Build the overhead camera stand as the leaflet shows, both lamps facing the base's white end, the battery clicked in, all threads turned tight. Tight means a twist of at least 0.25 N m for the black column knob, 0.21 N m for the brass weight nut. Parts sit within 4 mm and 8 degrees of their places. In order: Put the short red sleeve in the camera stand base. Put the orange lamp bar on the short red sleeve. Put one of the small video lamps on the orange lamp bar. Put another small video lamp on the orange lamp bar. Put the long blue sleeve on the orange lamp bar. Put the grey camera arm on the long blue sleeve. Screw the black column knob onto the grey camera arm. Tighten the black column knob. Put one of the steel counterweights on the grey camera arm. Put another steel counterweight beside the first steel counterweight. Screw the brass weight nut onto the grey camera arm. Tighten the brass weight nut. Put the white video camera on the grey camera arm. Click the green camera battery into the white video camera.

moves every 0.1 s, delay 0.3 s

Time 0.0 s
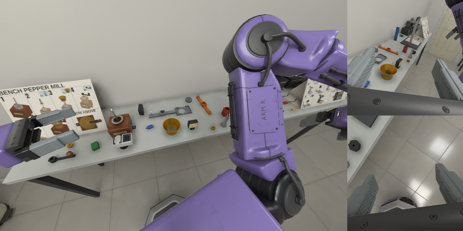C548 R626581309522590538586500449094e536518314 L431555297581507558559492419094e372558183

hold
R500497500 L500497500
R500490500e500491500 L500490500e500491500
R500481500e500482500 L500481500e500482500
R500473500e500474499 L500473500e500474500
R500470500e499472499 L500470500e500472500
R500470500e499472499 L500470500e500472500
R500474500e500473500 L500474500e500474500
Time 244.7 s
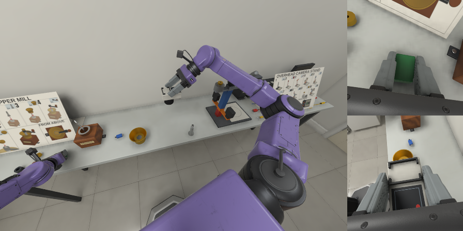C548 R489580362425563480476501597055e593570322 L337654317456563564583500556031e368570214

L500473500
L501475500
L500483499
L500490500
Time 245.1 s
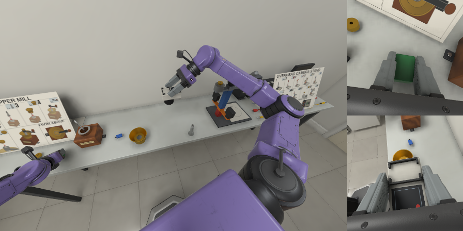C548 R489580362425563480476501597055e593570322 L338647317457563565583500556031e368566212

hold
hold
hold
R500488499 L508493502
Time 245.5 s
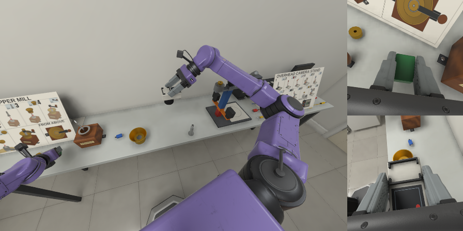C548 R489580362425563480476501597055e593570322 L337643317456563564583500556031e368564211

R500475499e495497504 L518485504
R501456500e489493508 L532474507
R501443500 L542465510
R501434500 L549459512
R500433499 L552457513
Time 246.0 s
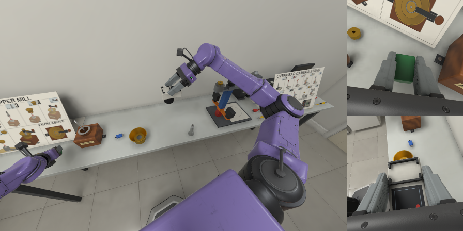C548 R489576362425563480476501597055e592570323 L340641317456563564583500556031e369563210

R500442499 L553457513
R500455499 L552458513
R500473500 L544465511
L534473508
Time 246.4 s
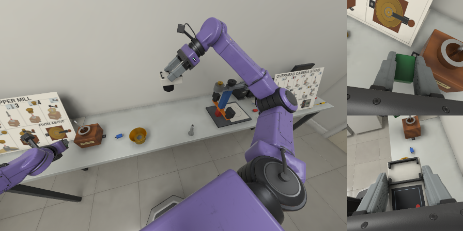C548 R490556362425563480475501597055e586565327 L355629321456563564583500556031e369556211

L520484505
L509492502
R500499499
hold
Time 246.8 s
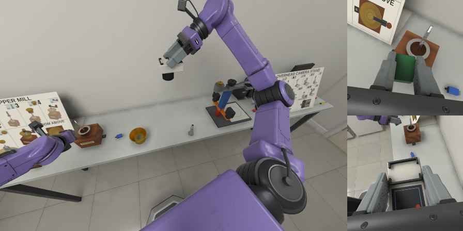C548 R490545362425563480476501597055e582560328 L370616325456563564583500556031e372549216

hold
hold
B500500502
B500500507
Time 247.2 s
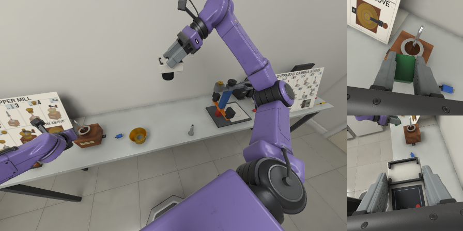C548 R490545362425563481476501597055e582560328 L373615326456563564583500556031e372548217

B500500515
B500500524
R498499499 L499500499 B500500531
B500500538
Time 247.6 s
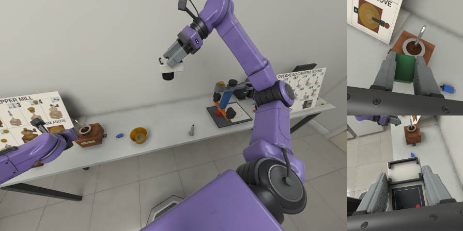C548 R490545362425563480476501597055e582560328 L373614326456563564583500556031e372548217

L499500499 B500500545
B500500552
R499498499 L499499498 B500500558
B500500564
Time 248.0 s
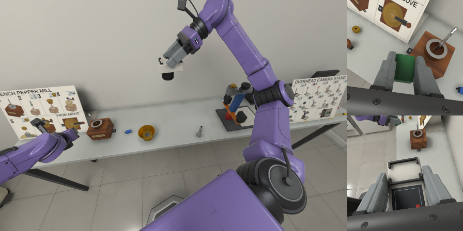C548 R489545362425563480476501597055e584560327 L373615326456563564583500556031e372548219

L499499498500499500500 B500500568
R499499498 B500500572
B500500576
B500500580
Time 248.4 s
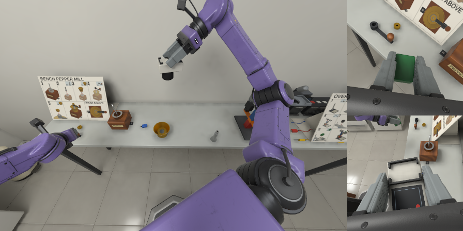C548 R489545362425563480476501597055e584560326 L372614325456563564583500556031e372548219

B500500582
B500500583
B500500584
B500500584
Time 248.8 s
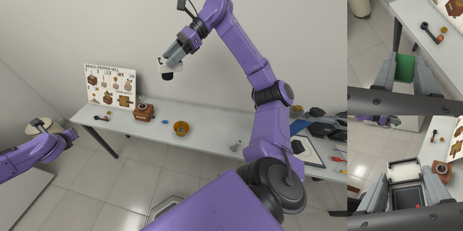C548 R489545362425563480476501597055e585560326 L372614325456563564582500557031e372548220

B500500583
L500500499 B500500581
B500500579
B500500576
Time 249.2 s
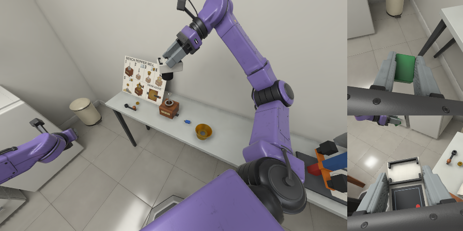C548 R489545362425563480475501597055e582560328 L372614325456563564582500557031e372548216

B500500572
B500500567
B500500562
L501499500 B500500557
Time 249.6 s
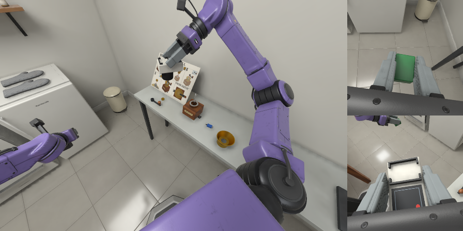C548 R489545362425563480476501597055e585560326 L372615325456563564582500557031e372548220

R502499500 B500500550
L501499500 B500500543
B500500537
B500500530
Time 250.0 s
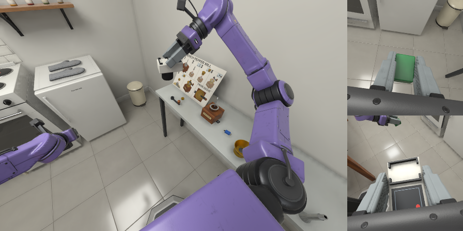C548 R489545362425563480476501597055e584560327 L372615325456563564582500557031e372548219

L501499500 B500500522
B500500513
R502499500 L502499501 B500500506
B497500501
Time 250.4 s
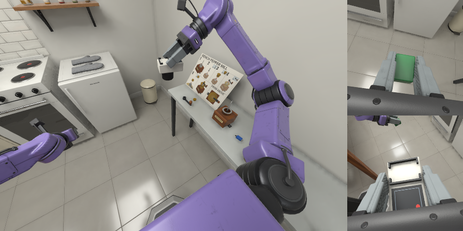C548 R489545362425563480476501597055e583560328 L373615325456563564582500557031e372548217

B490500499
R502498498 L501499499 B482500499
B475500499
R502497495501500501500 B467500500
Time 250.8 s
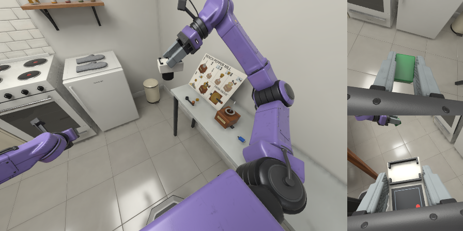C549 R490545362425563480476501597055e582560328 L373615325456563564582500557031e372548217

B460500500
B454500499
B448500499
B443500499
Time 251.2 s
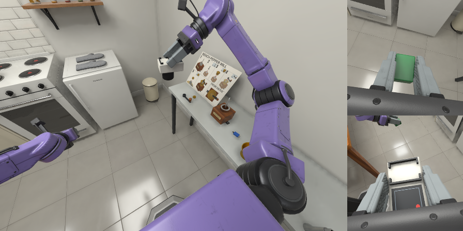C549 R490545362425563481476501597055e581560330 L373615326456563564582500557031e371548219

B439500500
B435500500
L500499499500501500500 B432500500
B429500499
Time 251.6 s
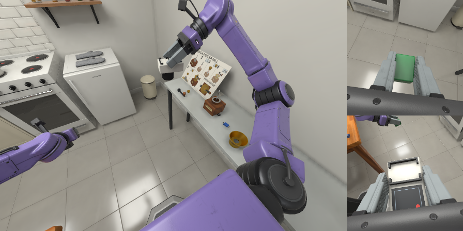C549 R490545362424563481475500597055e581560331 L373615326456563564582500557031e371548219

B428500499
B428500500
B429500500
R500499500 B430500500
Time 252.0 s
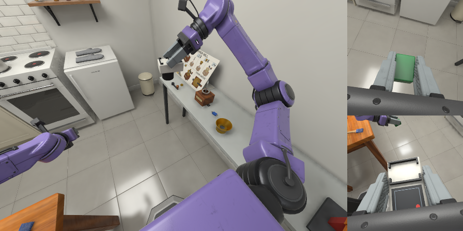C548 R490545362424563481475500597055e580560331 L373615326456563564583500556031e370548220

B432500499
B435500499
B439500500
B443500500
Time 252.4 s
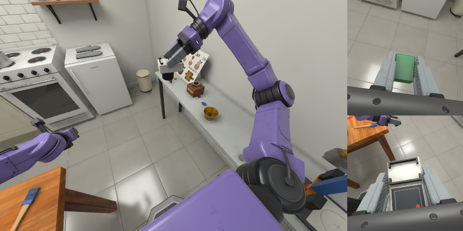C548 R490545362424563481476500597055e581560332 L373614326456563564583500556031e370548220

B448500500
B455500500
B461500500
B468500500
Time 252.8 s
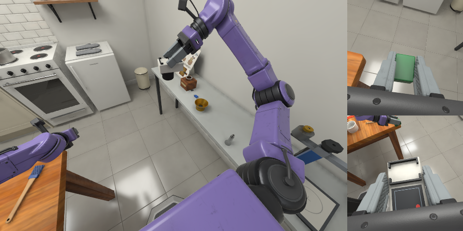C548 R490545362424563481476500597055e581560331 L373614326456563564583500556031e371548219

B475500500
B483500500
B490500500
B497500498
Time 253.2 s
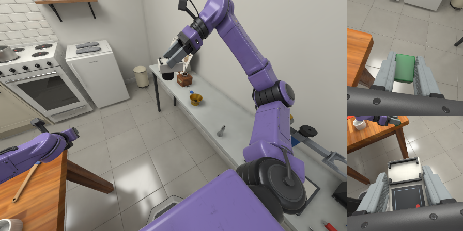C548 R490545362424563481476500597055e581560330 L373614326456563564583500556031e371548218

B500500493
B501500486
B500500478
L502499499 B500500470
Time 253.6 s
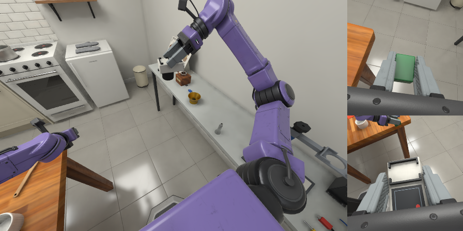C548 R490545362424563481476500597055e582560329 L373614326456563564583500556031e372548217

R503498499 L502499500 B500500462
B500500455
L501500501 B500500448
B500500442
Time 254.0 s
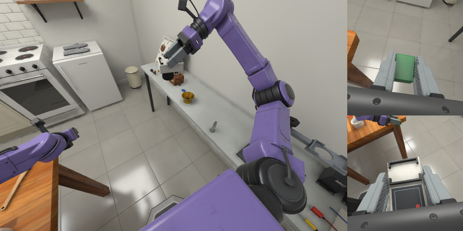C548 R490545362424563481475500597055e581560330 L373615326457563564583500556031e372548215

R502499499 B500500437
B500500432
L501499500 B500500428
B500500424
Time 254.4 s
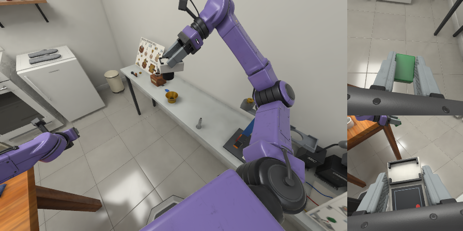C548 R490545362425563481475500597055e580560330 L373615326457563564583500556031e373548214

B500500421
L501499500 B500500418
B500500417
B500500416
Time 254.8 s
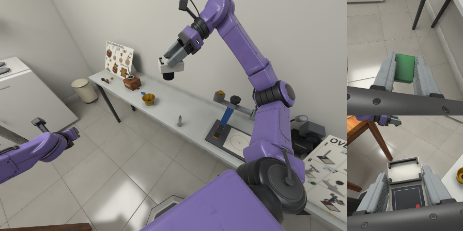C548 R490545362424563481475500597055e579560330 L373615326457563564583500556031e373548213

B500500416
B500500417
B500500419
B500500421
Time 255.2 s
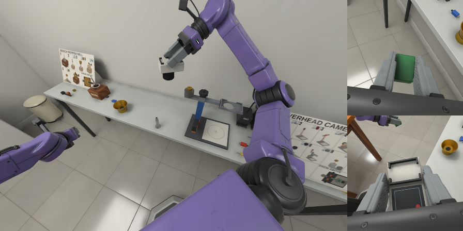C548 R490545362424563481475500597055e579560330 L373615326456563564583500556031e373548213

B500500424
B500500428
B500500433
B500500438
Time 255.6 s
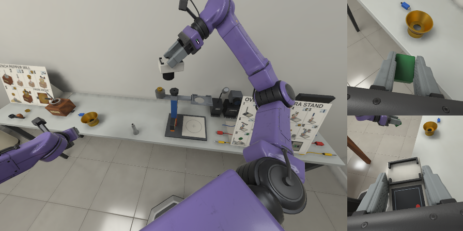C548 R490545362424563481475500597055e579560330 L373615326456563564583500556031e372548213

L499499498 B500500444
B500500450
B500500457
R499499499 B500500464
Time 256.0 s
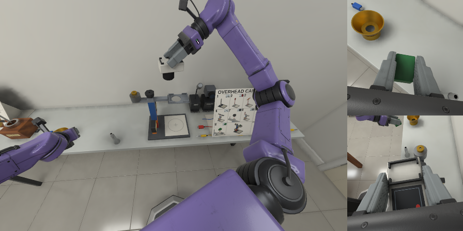C548 R490545362424563481476500597055e580560330 L373615326456563564583500556031e372548214

L499500499 B500500471
B500500479
R499499499 B500500487
R498499499 L499500498
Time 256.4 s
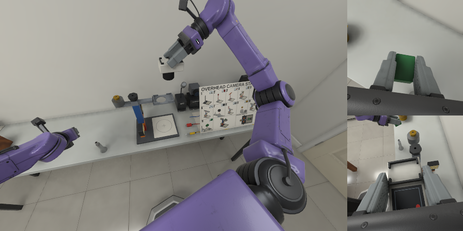C548 R490545362424563481476500597055e581560329 L373614326456563564583500556031e372548216

hold
hold
hold
hold
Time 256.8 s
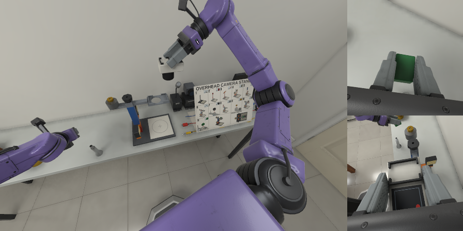C548 R490545362424563481475500597055e582560328 L373614326456563564583500556031e372548217

hold
R501508500
R502518501
R504534503
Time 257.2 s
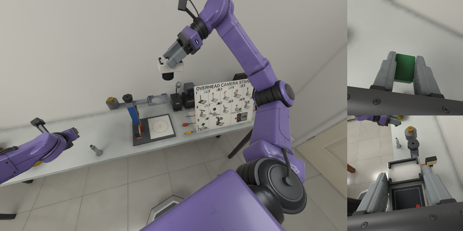C548 R490545362424563481476500597055e582560328 L373615326456563564583500556031e372548217

R506545505500499500500
R506553506
R506554506
R505546505500499500500
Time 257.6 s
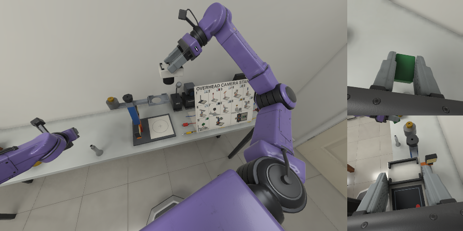C548 R490552363424563481476500597055e585562327 L373615326457563564583500556031e372548217

R504535503
R503520501
hold
hold
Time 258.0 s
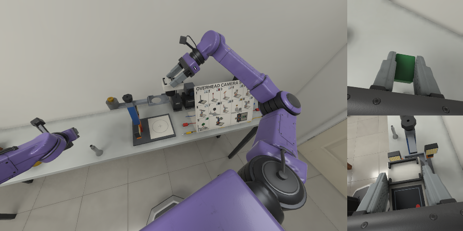C548 R492570365425562480474500597055e590568324 L373615326456563564583500556031e372548216

hold
R491499500
R480499501
R466499501
R457500502
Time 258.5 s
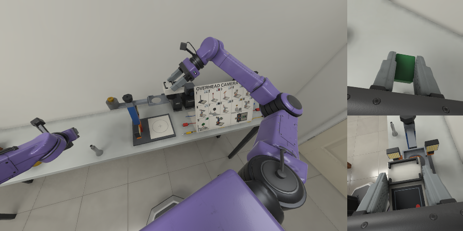C548 R492574365425563480474500597055e592569323 L373615326456563564583500556031e372548217

R456503501
R461507501
R475512501e484508508 Le500500500
R488515500
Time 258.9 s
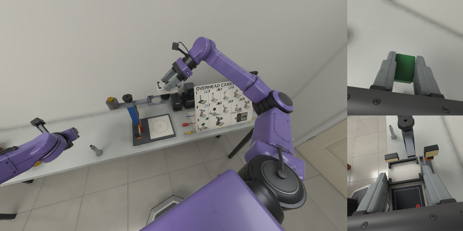C548 R483574366425563479474501596055e585569327 L373614326456563564583500556031e372548217

R497515500
R501512499
R501507499
hold
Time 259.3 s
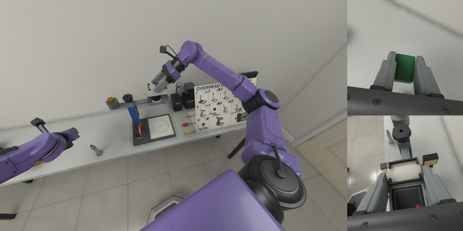C548 R473578366425563480474500597055e578571331 L373615326456563564583500556031e372548217

hold
hold
R501507500
R501514500
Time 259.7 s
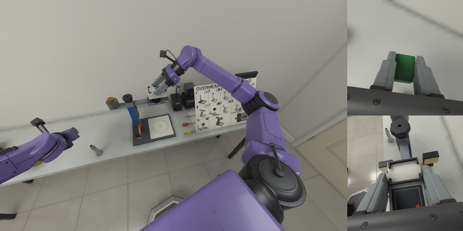C548 R473581366425563480474500597055e579572331 L373615326456563564583500556031e372548217

R501517500
R500514500
R500511499
R500508499
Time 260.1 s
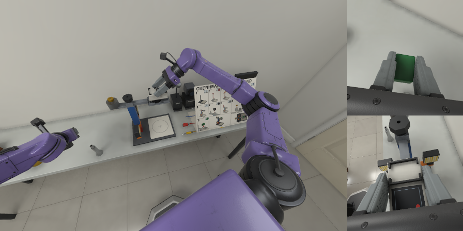C548 R473584366425563480474500597055e579573330 L373615326456563564583500556031e372548217

R500505499
hold
hold
hold
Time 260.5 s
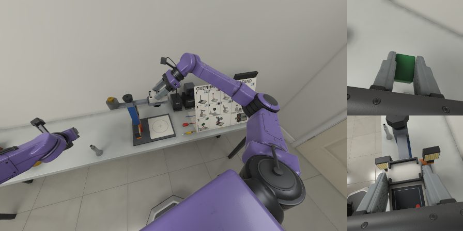C548 R473588366425563480474500597055e580574330 L373615326456563564583500556031e372548217

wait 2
R500500500500500500518 L509495500500501500500
R501499500 L520489501500502500500
R507495501 L535481503500503500500
R514489503 L547474504500504500500
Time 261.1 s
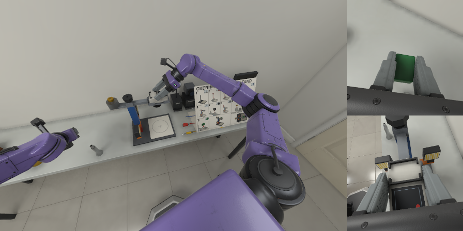C548 R473589366425563480474500597055e580574330 L373615326456563564583500556031e372548217

R525482506 L556470505500505500500
R534478509 L559468504500506500500
R543481510 L560468504500506500500
R549488511 L560468504500506500500
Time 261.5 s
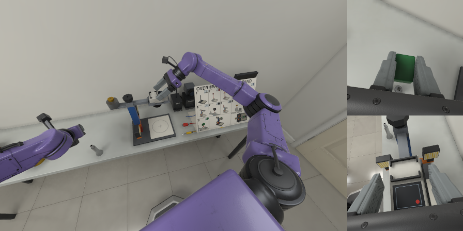C548 R475587367425563480474500597073e581574330 L385608327459563566585500553031e374544219

R554493512 L560469504500506500500
R557496513 L560468505500506500500
R558497513 L560469506500506500500
R555498512 L561470507500506500500
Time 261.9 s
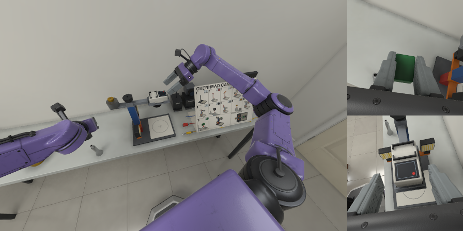C548 R490581371425563480474500597073e588571326 L405597328463563569588500547031e379537225

R545499510 L561473510500506500500
R533499507 L562476512500506500500
R519500504 L562479516500506500500
R509500502 L562483519500506500500
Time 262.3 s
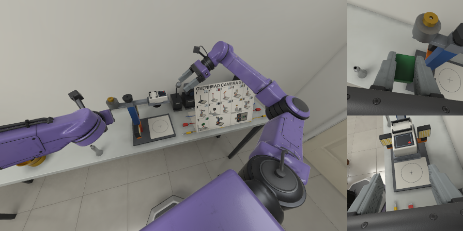C548 R509580375424562480474500597073e595570320 L426587331468563571591500541031e387529232

L562486523500506500500
L562490525501506499500
L561493528501506499500
L558496529501506500500
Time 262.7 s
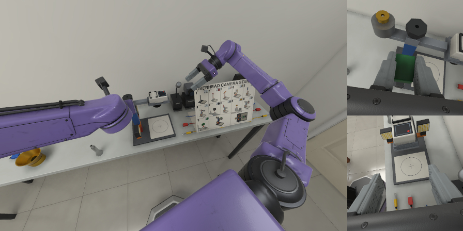C548 R516580377425562480474500597073e598569318 L447580336473563572594501535031e399524243

L548498525501505500500
L536499519501504500500
L520500511
hold
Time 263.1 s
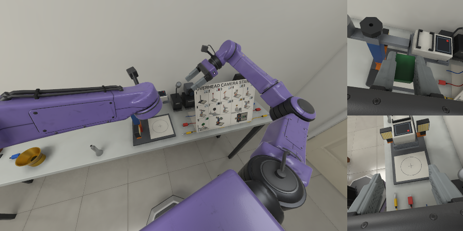C548 R516580377425563480474500597073e598569318 L470577347478563574596501528031e416524257

L501499502
hold
hold
hold
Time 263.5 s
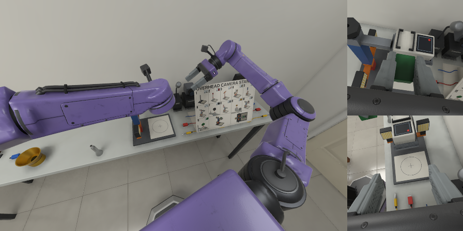C548 R516580377425563480474500597073e598569318 L475578350479563575596500526031e420525259

hold
L497500509498500501500
L494499520496501502500
L490499534494501503500
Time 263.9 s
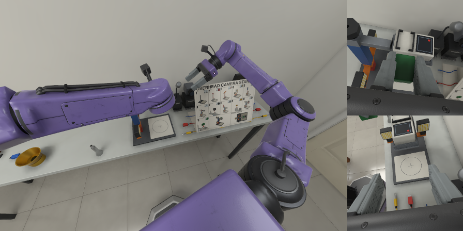C548 R516580377425563480474500597073e598569318 L475577350479563575596500526031e420526259

L488500542493501504500
L489503540494501504500
L491507532495501504500
L495510519
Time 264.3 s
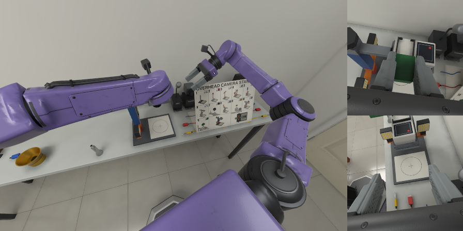C548 R516580377425563480474500597073e598569318 L473577358478566572597504526031e422528262

L497511509
L499508504
L500504503
L502501503
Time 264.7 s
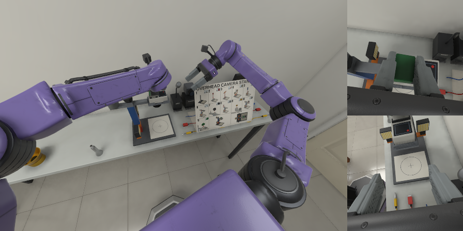C548 R516580377425563480474500597073e598569318 L470580368476569568597509524031e428533267

hold
L501500501503500498500
L500501500506500496500
L499502499508499495500
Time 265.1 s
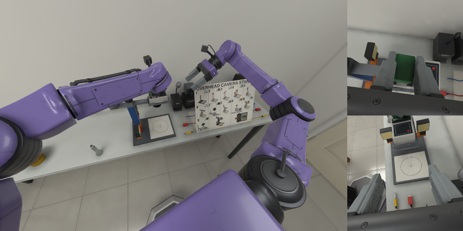C548 R516580377425563480474500597073e598569318 L470582369476569568597509524031e429535268

L498502498509499494500
L498502498
L498502498
L499501498
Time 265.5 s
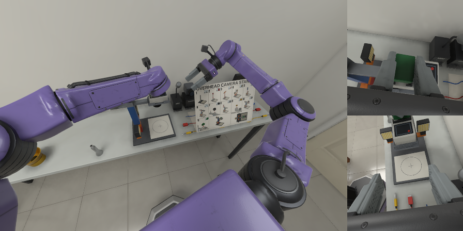C548 R516580377425563480474500597073e598569318 L470582369478565573597504525031e427535268

L499500498
L499501498
L500502499
L500502500
